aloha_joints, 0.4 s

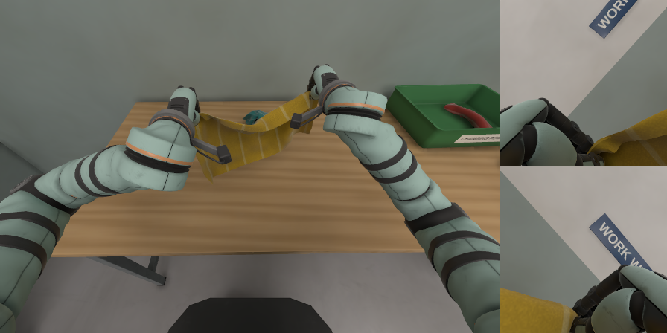R joints 54 36 -24 122 33 -103 79, 587 -151 301, 67 -2 -74, 74 -2 67, 0, tips 13 32 105, 18 44 106, 4 45 107. L joints 64 41 -42 138 53 -140 119, 499 118 301, 67 6 -74, -74 -7 -67, 0, tips 14 -29 105, 17 -41 105, 4 -39 106. Torso joints 225. Base. Head 0 42. Camera 153 0 543, 63 0 -77, 0 -100 0
[1.120, 0.722, -0.725, 2.409, 0.930, -2.449, 2.081, 0.00, 0.014, -0.029, 0.105, 0.017, -0.041, 0.105, 0.004, -0.039, 0.106, 0.943, 0.620, -0.415, 2.137, 0.572, -1.804, 1.385, 0.00, 0.013, 0.032, 0.105, 0.018, 0.044, 0.106, 0.004, 0.045, 0.107, 0.225, 0.000, 0.000, 0.000, 0.001, 0.735]

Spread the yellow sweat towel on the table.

[1.118, 0.716, -0.727, 2.410, 0.930, -2.455, 2.084, 0.00, 0.016, -0.057, 0.093, 0.016, -0.024, 0.097, 0.004, -0.030, 0.101, 0.943, 0.620, -0.416, 2.137, 0.572, -1.804, 1.385, 0.00, 0.016, 0.059, 0.092, 0.016, 0.025, 0.097, 0.004, 0.035, 0.101, 0.225, 0.000, 0.000, 0.000, 0.000, 0.734]
